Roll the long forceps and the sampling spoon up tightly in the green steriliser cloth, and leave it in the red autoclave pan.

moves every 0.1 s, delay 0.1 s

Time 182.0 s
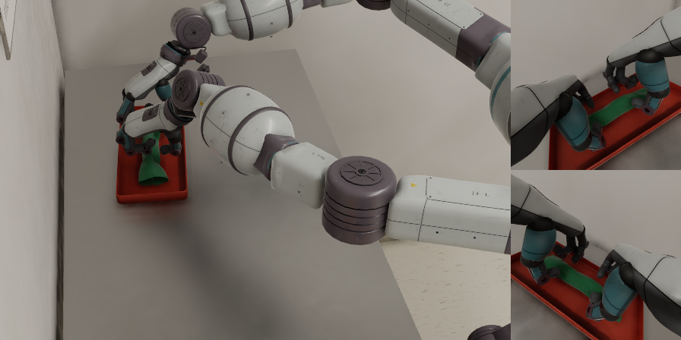C537 R439770644503597478404497472023t524528634i525589635m509554593e570701695 L442769621498597522600503496023t524472633i525411635m509446593e542716516

R519452518t498493508i498507508 L523453487t498506508i498495507e500468472
R522453521i499503504 L525454485i499496505e501470471
R521455519 L525456487e502473473
R518464517t500499501e512497508 L521463489t500501501i500499501e503479478
R513473513t501500500e512498507 L516473492t501501501e503484485
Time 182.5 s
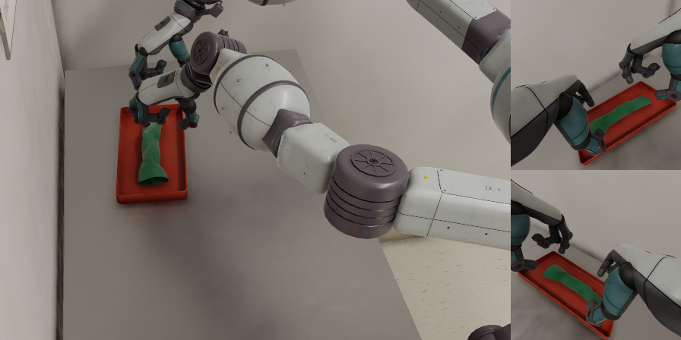C537 R448746653502597478404496472038t522518643i522598645m509554593e581696702 L453746615496597522600505496037t522482643i522401645m509446593e542701503

R507487507e507499504 L508487495
R501495502
L500502500
hold
hold
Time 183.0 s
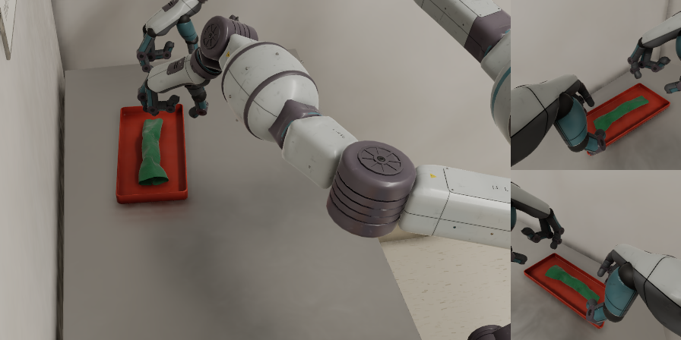C537 R451739656503597478404496471038t523518643i522598645m509554593e584695704 L457738613497598522600504496038t523482644i523402645m509446593e543697499

hold
L500500500
hold
R500500500
hold
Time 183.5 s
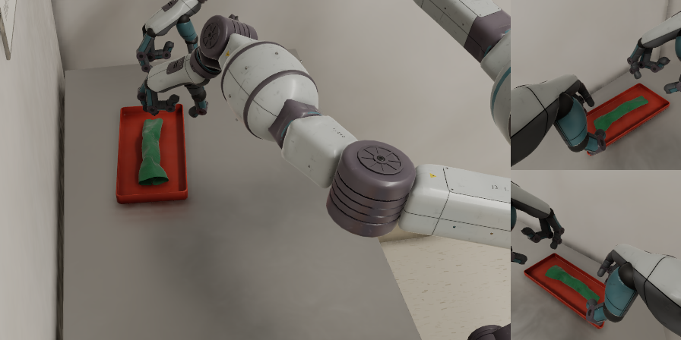C537 R451739656503597478404496471038t523518643i522598645m509554593e584695704 L457738613497598522600504496038t523482644i523402645m509446593e543697499

hold
hold
hold
hold
hold
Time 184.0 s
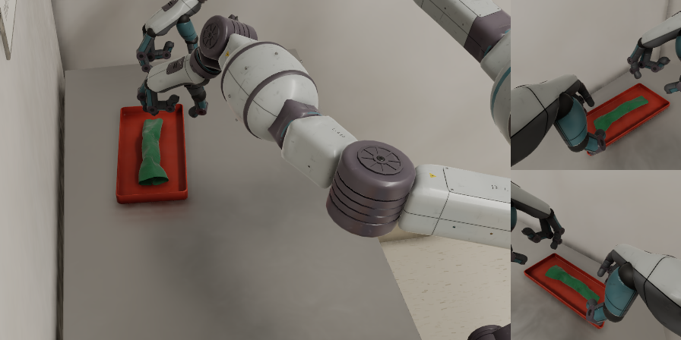C537 R451739656503597478404496471038t523518643i522598645m509554593e584695704 L457738613497598522600504496038t523482644i523402645m509446593e543697499

hold
hold
hold
hold
hold
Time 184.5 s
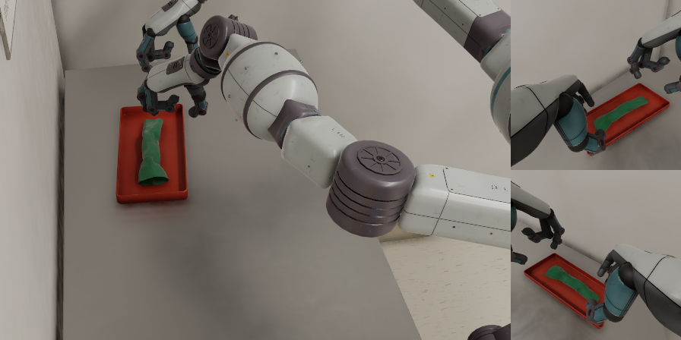C537 R451739656503597478404496471038t523518643i522598645m509554593e584695704 L457738613497598522600504496038t523482644i523402645m509446593e543697499

done
